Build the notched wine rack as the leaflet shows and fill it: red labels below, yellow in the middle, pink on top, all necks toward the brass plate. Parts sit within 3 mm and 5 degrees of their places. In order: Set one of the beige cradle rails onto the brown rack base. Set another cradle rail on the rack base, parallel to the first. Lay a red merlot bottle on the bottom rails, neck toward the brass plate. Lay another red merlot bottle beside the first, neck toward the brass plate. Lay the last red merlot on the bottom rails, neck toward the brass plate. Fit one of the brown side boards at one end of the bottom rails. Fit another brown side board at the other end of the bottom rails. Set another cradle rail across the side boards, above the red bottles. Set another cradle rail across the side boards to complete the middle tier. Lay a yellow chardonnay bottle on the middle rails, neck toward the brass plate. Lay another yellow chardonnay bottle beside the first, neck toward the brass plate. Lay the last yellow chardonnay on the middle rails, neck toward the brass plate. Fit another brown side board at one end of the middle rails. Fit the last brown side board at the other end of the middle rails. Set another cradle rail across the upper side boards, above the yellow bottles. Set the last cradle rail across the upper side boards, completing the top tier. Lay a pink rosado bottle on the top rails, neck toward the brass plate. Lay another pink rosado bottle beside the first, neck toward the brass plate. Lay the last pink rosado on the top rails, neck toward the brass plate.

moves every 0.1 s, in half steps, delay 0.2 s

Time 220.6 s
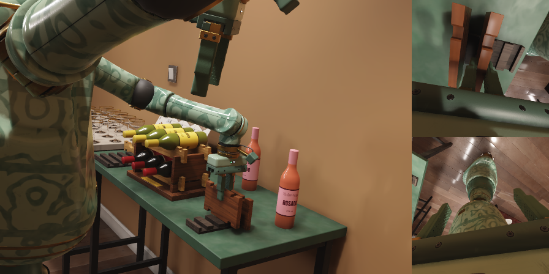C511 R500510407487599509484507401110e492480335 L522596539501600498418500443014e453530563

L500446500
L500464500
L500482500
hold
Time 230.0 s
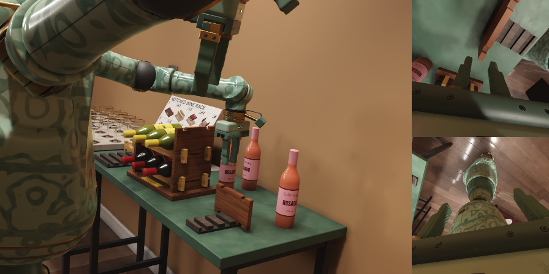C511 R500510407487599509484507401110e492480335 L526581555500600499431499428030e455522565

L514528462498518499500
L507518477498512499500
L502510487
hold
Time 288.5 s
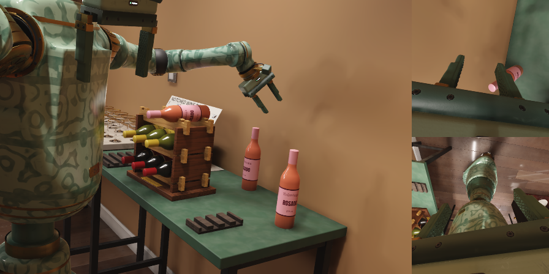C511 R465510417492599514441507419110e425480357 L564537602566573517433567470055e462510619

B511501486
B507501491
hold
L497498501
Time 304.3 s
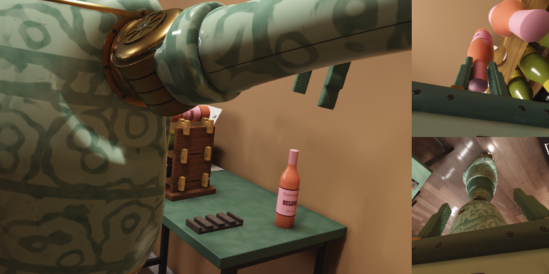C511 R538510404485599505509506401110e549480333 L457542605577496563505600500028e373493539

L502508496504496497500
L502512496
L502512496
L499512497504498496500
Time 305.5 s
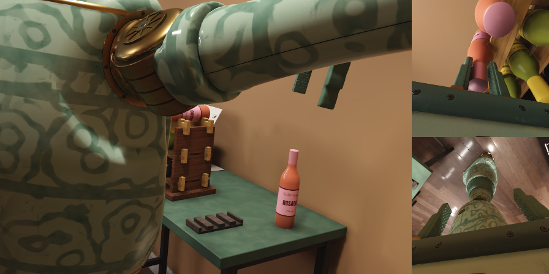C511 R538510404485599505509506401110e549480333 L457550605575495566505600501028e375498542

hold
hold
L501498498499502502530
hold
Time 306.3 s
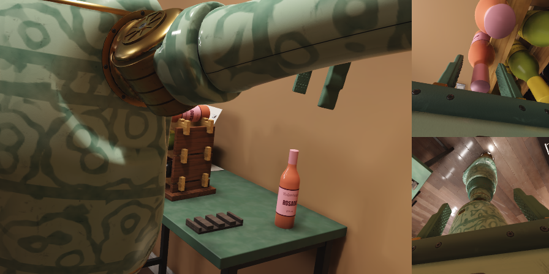C511 R538510404485599505509507401110e549480333 L457550604575496566504600500058e375497542

L480500481
L468500471
L461506461
L460510451497500501500e478482480
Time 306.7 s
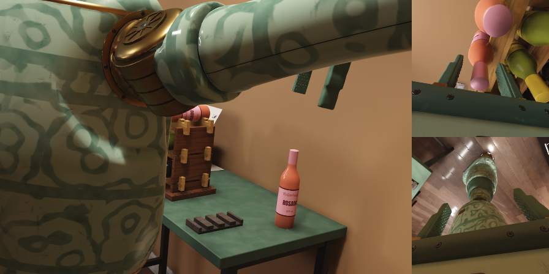C511 R538510404485599505509507401110e549480333 L454550602575496566505600500058e374495540

L470520443492500503500e485486486
L487530436489502504500e489492490
L508544430484504505500e500504500
L527556428479504507500e509512509
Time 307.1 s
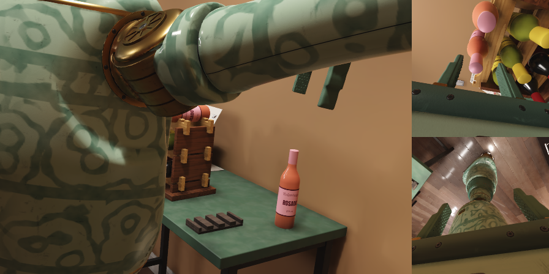C511 R538510404485599505509507401110e549479333 L447553591575500566503600497058e371492537

L536562427478506509497
L538562427477506511500
L535558430478506509500
L530550439480506508500
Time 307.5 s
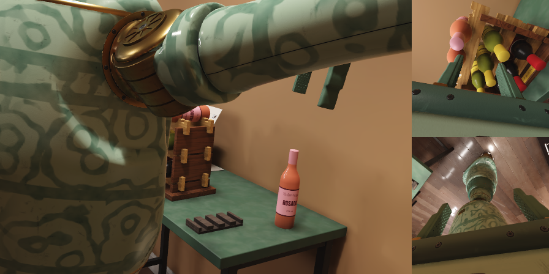C511 R538510404485599505509507401110e549480333 L453565576577513562497598482055e373496540

L523538453486504506500
L515524470491504505500
L508512484495502502500
hold
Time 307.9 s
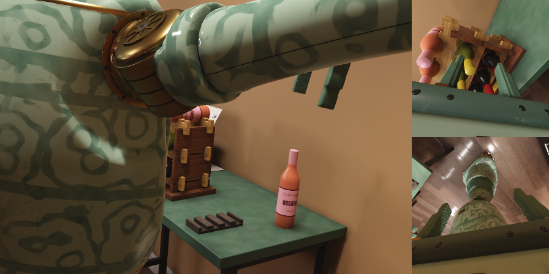C511 R538510404485599505509507401110e549480333 L458574565578525558492595470055e376501542

L501500498
hold
hold
B502499500
B506494500
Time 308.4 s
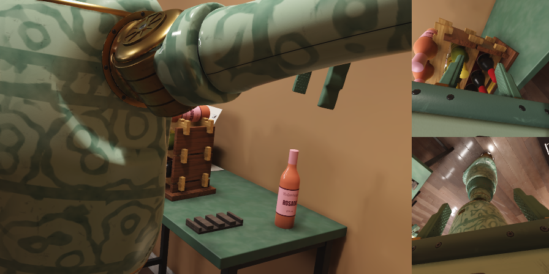C511 R538510404485599505509507401110e549480333 L459575563578526557491595469055e376501542

L500500500 B513488501
B519482501
B525478502
B528474502
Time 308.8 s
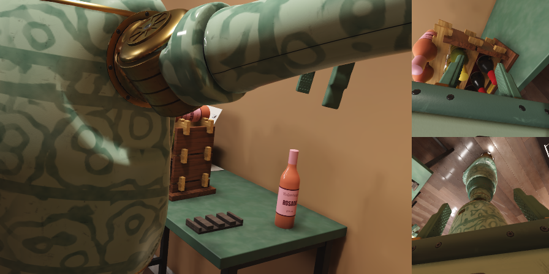C511 R542510404485599505510506401110e555480332 L463575563578526557491595469055e382501541

B530472502
B531471502
B530473502
B526476502
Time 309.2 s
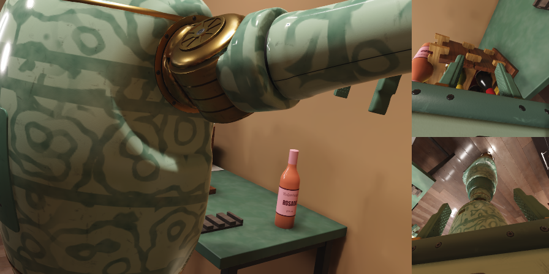C511 R559510402485599505510506401110e572480330 L478575560578526557491595469055e398501538

B521480501
B516485501
B509492501
hold
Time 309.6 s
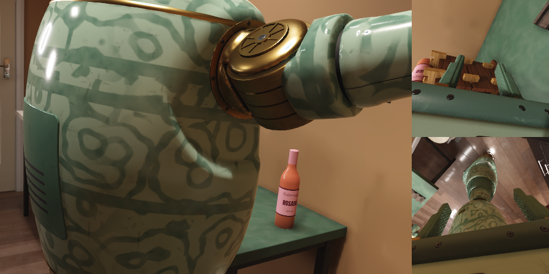C511 R573510400485599505511507401110e585480329 L492575558577526558491595469055e410501536

hold
hold
hold
hold
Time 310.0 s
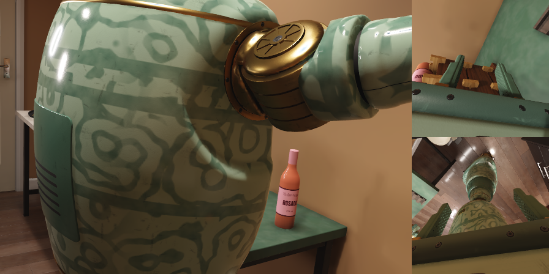C511 R574510400485599505511507401110e586480329 L493575558577526558491595469055e411501536

hold
hold
L507498499499500502500
L521494499497500505500
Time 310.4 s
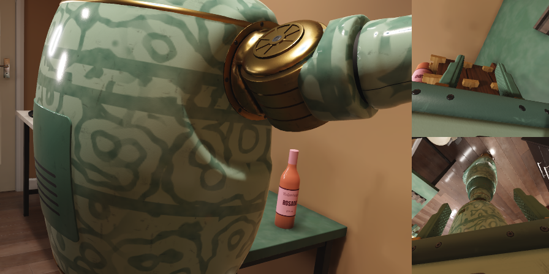C511 R575510400485599505511507401110e586480329 L493575558577526558491595469055e411501536

L542488496493500510500
L558484495489500517500
L577480493487500522500
L591476492484500523500
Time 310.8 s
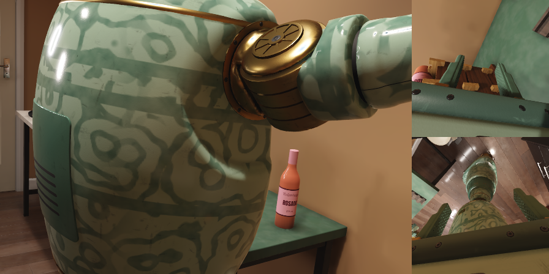C511 R575510400485599505511507401110e586480329 L499574558576532557486593466055e411501537

L599474489483500525500
L600474487482498527500
L598476486480498526500
L596476487480500528500
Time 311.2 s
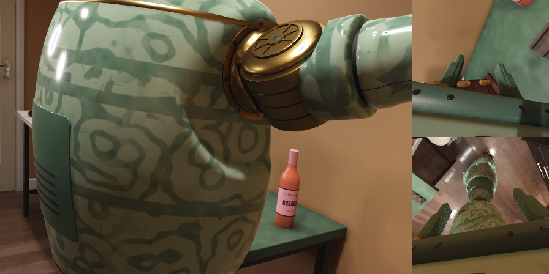C511 R575510400485599505511506401110e586480329 L518569556569550552471585456055e420508541

L596474487480500528500
L597474485480500526500e617524529
L595474484480498526500e627510523
L592474485480498526500
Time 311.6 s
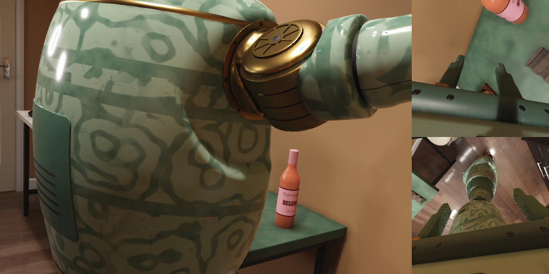C511 R575510400485599505511506401110e586480329 L538563554557569544456571446055e440516548

L581478484478500527500
L569482487478502527500
L552484490478504527500
L538490490478506527500
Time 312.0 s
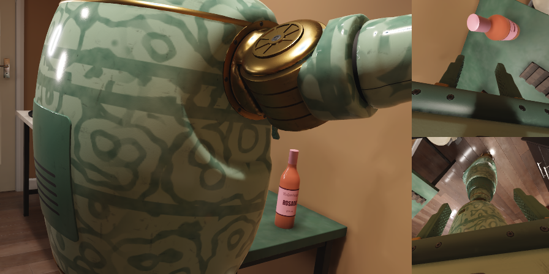C511 R575510400485599505511506401110e586480329 L557558551543584533444553436055e465515549

L529494492480508528500
L526496493480508528500
L523494494480508528500
L521492493480508528500
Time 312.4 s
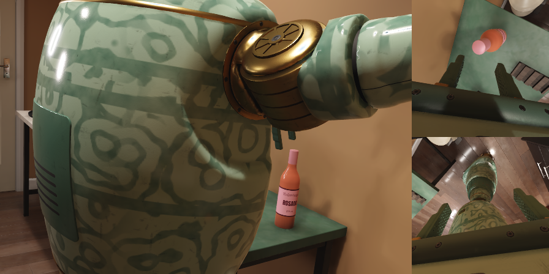C511 R575510400485599505511506401110e586480329 L565557549525595518432530433055e481511547

L519492494483508525500
L515494496486506520500
L510496498490504515500
L505498498494502508500
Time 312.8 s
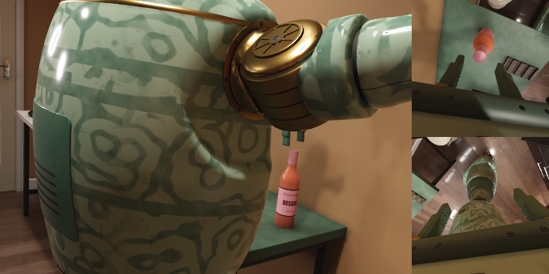C511 R575510400485599505511506401110e586480329 L569556548507600503424507435055e495508541

L501498498498500504500
hold
L500498500
L500498500
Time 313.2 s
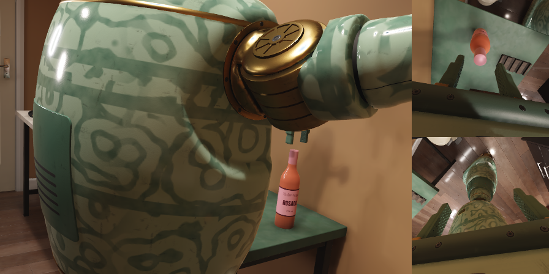C511 R575510400485599505511507401110e586480329 L570555548501600499423500436055e498507539

L500500500
L498508499
L500520500
L500538500
L500554500
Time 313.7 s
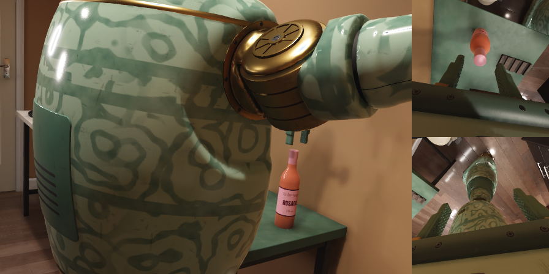C511 R575510400485599505511507401110e586480329 L571557548501600499423500436055e498508539

L497564501
L497562501
L498546499
L498528499
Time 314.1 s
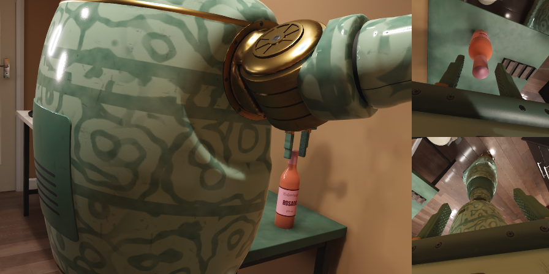C511 R575510400485599505511507401110e586480329 L571569548501600499423500436055e498514538

L498514499
hold
hold
L500498500500500500460
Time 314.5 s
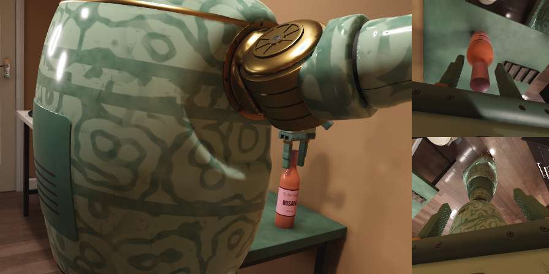C511 R575510400485599505511507401110e586480329 L571574548501600499424500436055e498517538

L500498500500500500460
L500498500500502500460
L500498500500502500471
L498498499500500500500
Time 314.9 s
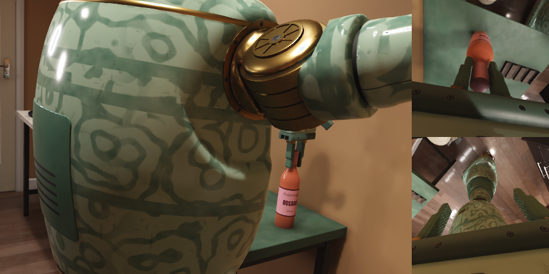C511 R575510400485599505511507401110e586480329 L571573548501600499423500436029e498517538

hold
hold
L500498500
hold
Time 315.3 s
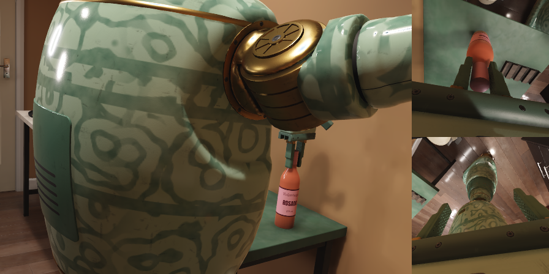C511 R575510400485599505511507401110e586480329 L571573548502600499423501436029e498517538

hold
L500486500
L498470499
L500440500
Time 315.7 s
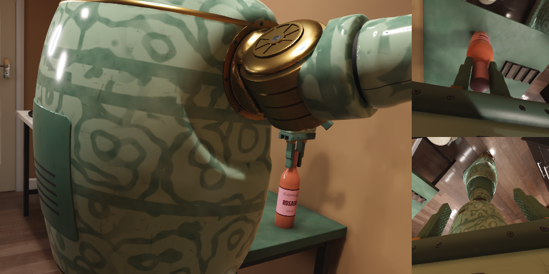C511 R575510400485599505511506401110e586480329 L571573548501600499423500436029e498516538

L501416498
L501400498
L500404500
L500426500
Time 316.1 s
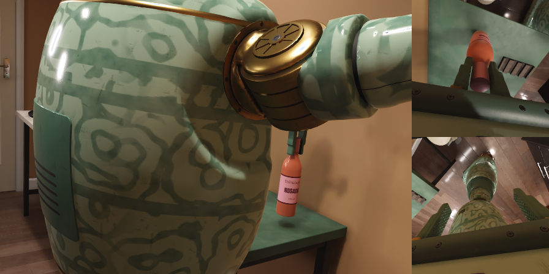C511 R575510400485599505511507401110e586480329 L571559548501600498423499436029e498509539

L500450500
L501474498
hold
hold
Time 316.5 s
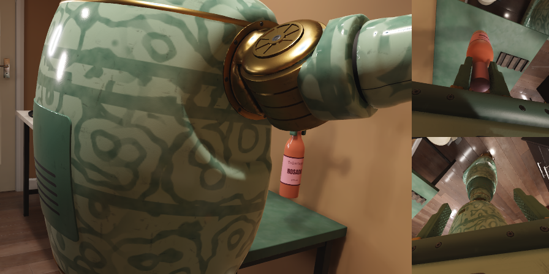C511 R575510400485599505511506401110e586480329 L571548548501600499423500436029e499503539

L498494499
hold
hold
L496494498
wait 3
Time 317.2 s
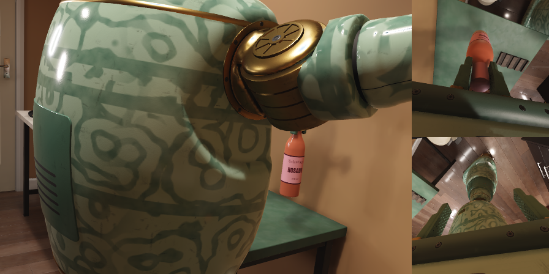C511 R575510400485599505511507401110e586480329 L570548548501600499423500436029e498504539

B498502500
B494506500
B488513500
B481519499
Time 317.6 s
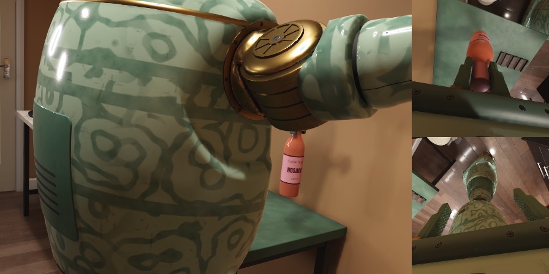C511 R574510400484599505511507401110e585480329 L570549548501600499423500436029e497504539

B474526499
B469530499
B466534499
B465536499
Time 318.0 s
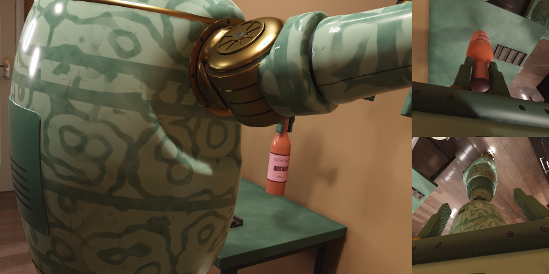C511 R560510403485599505511507401110e571480331 L556548550501600499423500436029e484504542

B464537499
B465536499
B466534499
B470530499
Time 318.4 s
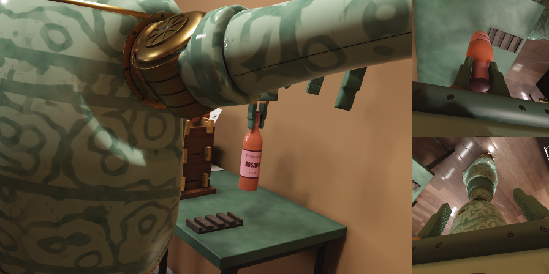C511 R539510407485599505510506401110e550480335 L535548554501600499423500436029e463504546

B475525499
B481520499
L503496499 B487514500
B493507500
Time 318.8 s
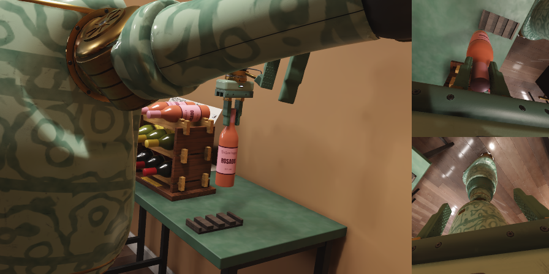C511 R523510409485599505510506401110e534480337 L520548557501600499423500437029e449504549

hold
hold
hold
hold
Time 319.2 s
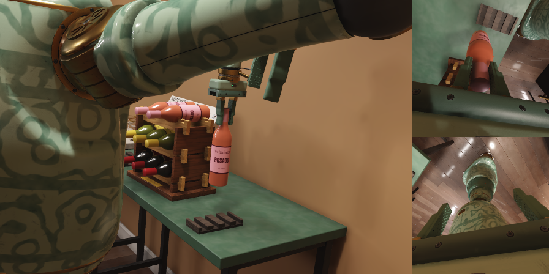C511 R522510409485599505510507401110e532480338 L518548557501600499423500437029e446504549

hold
hold
hold
L498494499501500498500
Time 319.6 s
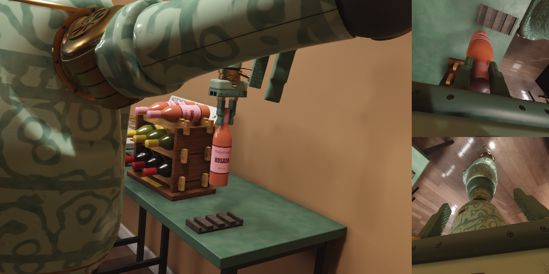C511 R521510410485599505510506401110e532480338 L518548557501600499423500437029e446504549

L495492502504500496500
L490488506506500492500
L488486510510500489500
L485482513512498486500
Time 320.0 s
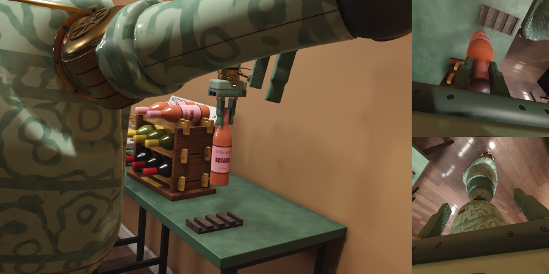C511 R521510410485599505510507401110e532480338 L517548558505600502423505437029e443504551

L481478515516498481500
L476474517518498478500
L472474520521498475500
L471472522522498473500
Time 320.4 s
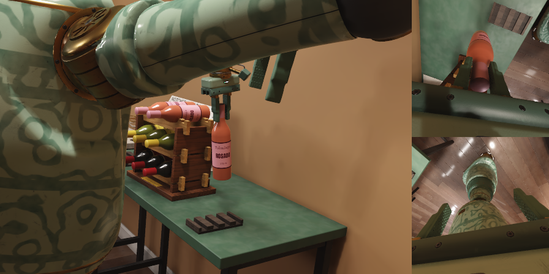C511 R522510410485599505510507401110e532480338 L514545561518597513425522437029e433505556

L473470522523498471500
L473468522525498472500
L471468523525498472500
L471468523525498472500
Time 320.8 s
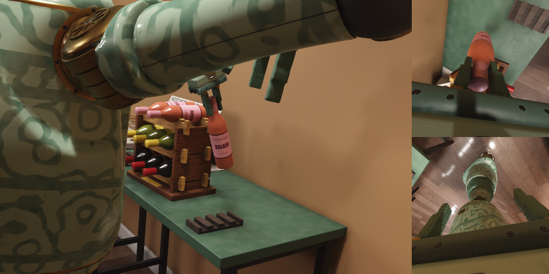C511 R521510410485599505510507401110e532480338 L509539566537588530434547442029e418507560

L471468523526498470500
L471466522526498470500
L469464522526498470500
L469466522526498470500
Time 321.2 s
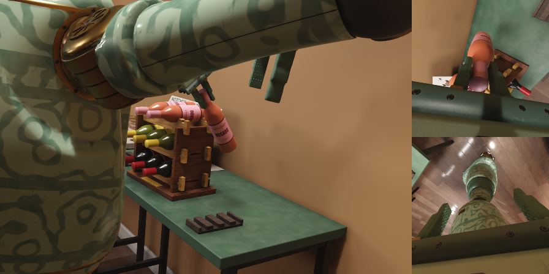C511 R521510410485599505510507401110e532480338 L503534571554572545447570452029e404509561

L469466522528496471500
L469464522528496471500
L469464522529496469500
L467464522529498469500
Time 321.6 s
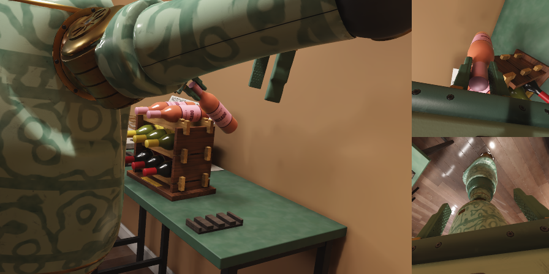C511 R521510410485599505510507401110e532480338 L497527576565550557464587465029e391510560

L467464522529498469500
L465462521528496471500
L466462519530496470500
L466462519530496470500
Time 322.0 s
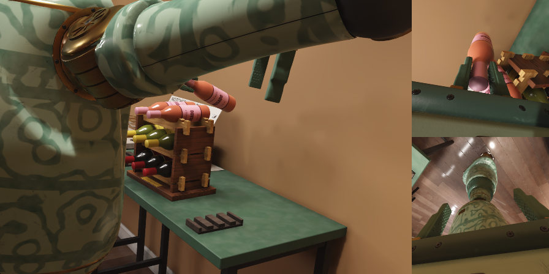C511 R521510410485599505510507401110e532480338 L490521581572524565484597481029e379509557

L463466522528498471500
L458474526526498475500
L454486531522498478500
L448500537517500484500
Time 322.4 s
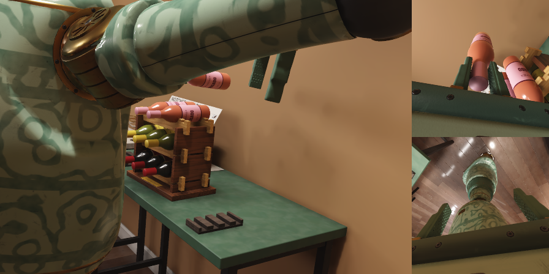C511 R521510410485599505510507401110e532480338 L483515586573498568503600499029e371507554

L443508543512502488500
L437520551
L431532557505500498500
L427540562502502501500
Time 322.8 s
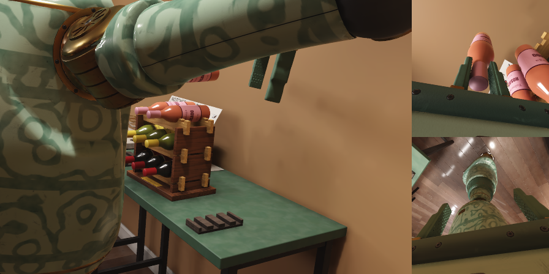C511 R521510410485599505510507401110e532480338 L472518595573488567511599506029e363501550

L427546562499502502500
L430548561499502502500
L434546557500502500500
L442542549502502501500
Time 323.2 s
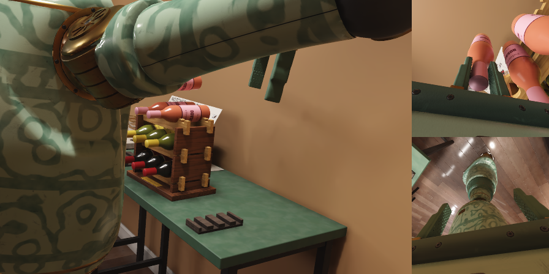C511 R521510410485599505510507401110e532480338 L457529608575493565507600503029e358496547

L452538539502502501500
L465530530
L474522521501500498500
L485514513
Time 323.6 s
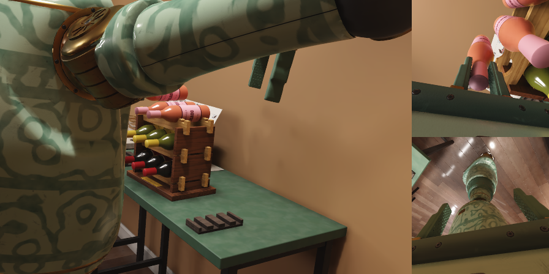C511 R521510410485599505510507401110e532480338 L447538617577496564505600501029e358497547

L490506506
hold
L500496500507500495500
L501492498
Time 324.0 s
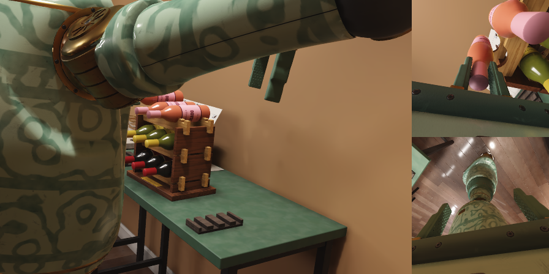C511 R521510410485599505510506401110e532480338 L445542619577497564504600499029e359498547

hold
hold
L501494498505500494500
L501494498505502494500
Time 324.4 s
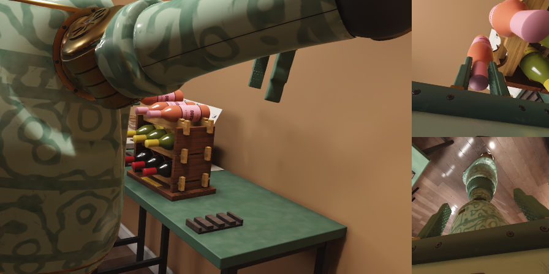C511 R521510410485599505510506401110e532480338 L445542619577496564504600501029e359498547

L502498496504504496500
L500500496504506497500
L500506496504506497500
L500510496504508497500
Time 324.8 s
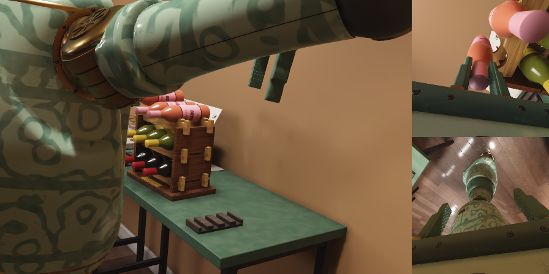C511 R521510410485599505510506401110e532480338 L445542619579496562505600501029e360499548

L500512496502506496500
L499512497
L499512497504500496500
L499512497
